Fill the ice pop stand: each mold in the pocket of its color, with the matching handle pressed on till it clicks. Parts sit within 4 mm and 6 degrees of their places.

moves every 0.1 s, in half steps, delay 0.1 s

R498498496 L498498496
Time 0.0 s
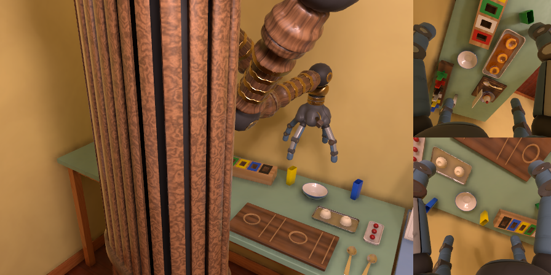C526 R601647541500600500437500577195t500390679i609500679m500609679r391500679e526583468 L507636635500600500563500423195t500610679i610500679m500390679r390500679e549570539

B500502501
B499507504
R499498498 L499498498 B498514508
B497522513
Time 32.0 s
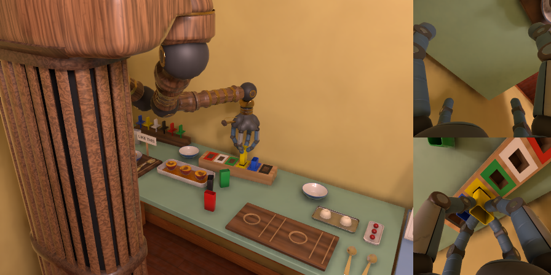C526 R549687616499600500541500591040t500470679i520500679m500530678r480500678e464610557 L364685672500600500586500449195t500610679i610500679m500390679r390500679e436619596

R500508496
R500508496
R501510497
R501510497
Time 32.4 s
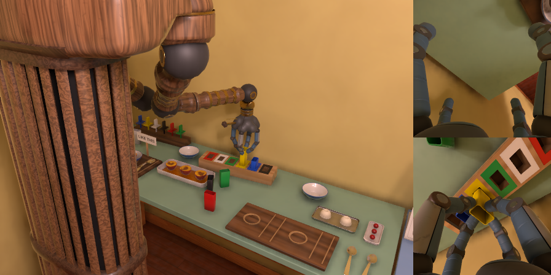C526 R549689616499600500541500591040t500470679i520500679m500530678r480500678e464611556 L364685672500600500586500449195t500610679i610500679m500390679r390500679e436619596

R501508497t500512494i483499490m501483492
R499508498
R498510496e506496504
R498510496
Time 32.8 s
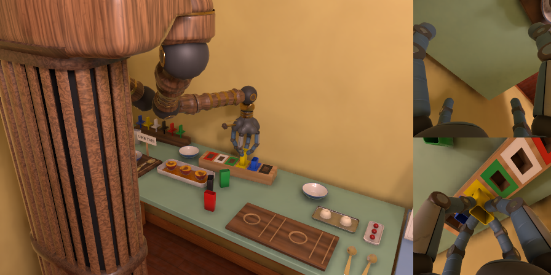C526 R549692616499600500541501591040t500471678i519500678m500530678r480500678e465611556 L364685672500600500586500449195t500610679i610500679m500390679r390500679e436619596

R499508498
R501510497
R501510497
R501508497
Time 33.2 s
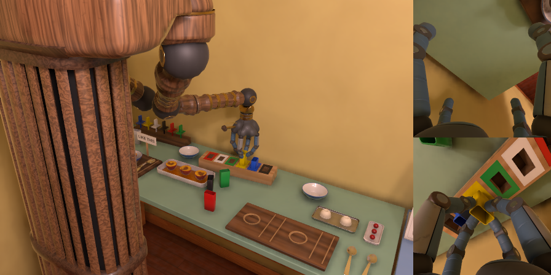C526 R549694616499600500541501591040t500471678i519500678m500530678r480500678e465612556 L364685672500600500586500449195t500610679i610500679m500390679r390500679e436619596

R501508497
R501510497
R500510496
R498510496
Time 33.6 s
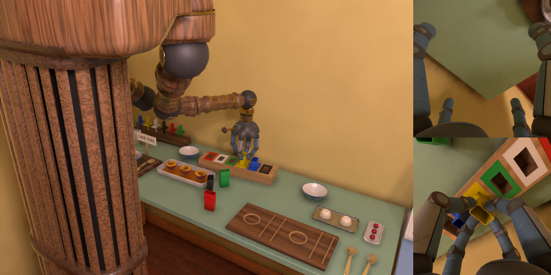C526 R549697616499600500541501591040t500471678i519500678m500530678r480500678e466613555 L364685672500600500586500449195t500610679i610500679m500390679r390500679e436619596

R499510498
R501508497
R501508497
R500506496
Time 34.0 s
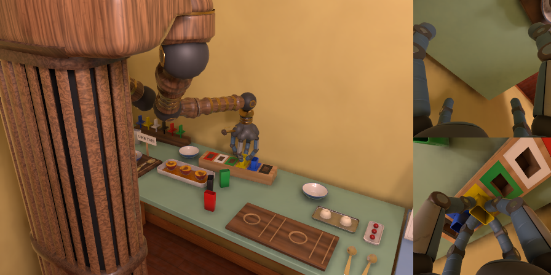C526 R549699617499600500541500591040t500471678i519500678m500530678r480500678e466614555 L364685672500600500586500449195t500610679i610500679m500390679r390500679e436619596

hold
hold
R501500497t500499498i498500498m500499498r500500498
Rt500496499i503500500m500503500r497500500
